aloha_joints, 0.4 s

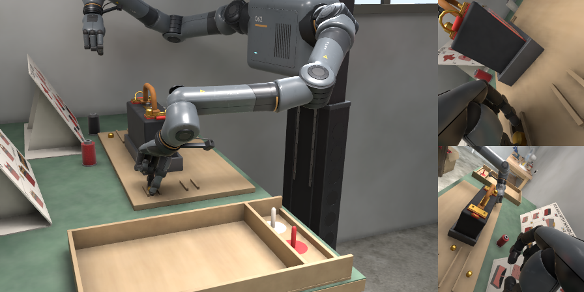R joints 31 71 -2 94 101 -91 -38, 560 -381 285, 0 -1 -100, 50 87 -1, 9, tips 17 29 107, 25 64 109, 6 44 75, -13 40 67. L joints 49 39 -43 65 96 -64 -87, 676 156 33, 29 -10 -95, 13 99 -6, 22, tips 12 -12 125, 24 -56 123, 6 -44 67, -13 -42 60. Torso joints 698. Base. Camera 1215 1166 519, -57 -76 -32, -80 60 1
[0.863, 0.676, -0.746, 1.138, 1.684, -1.109, -1.519, 0.22, 0.012, -0.012, 0.125, 0.024, -0.056, 0.123, 0.006, -0.044, 0.067, -0.013, -0.042, 0.060, 0.547, 1.233, -0.042, 1.639, 1.759, -1.580, -0.669, 0.09, 0.017, 0.029, 0.107, 0.025, 0.064, 0.109, 0.006, 0.044, 0.075, -0.013, 0.040, 0.067, 0.698, 0.000, 0.000, 0.000]

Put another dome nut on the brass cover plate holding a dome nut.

[0.876, 0.661, -0.730, 1.089, 1.715, -1.144, -1.568, 0.00, 0.017, -0.036, 0.122, 0.025, -0.056, 0.123, 0.006, -0.044, 0.067, -0.013, -0.042, 0.060, 0.546, 1.234, -0.041, 1.634, 1.760, -1.581, -0.673, 0.09, 0.017, 0.028, 0.108, 0.025, 0.064, 0.109, 0.006, 0.044, 0.075, -0.013, 0.040, 0.067, 0.698, 0.000, 0.000, 0.000]
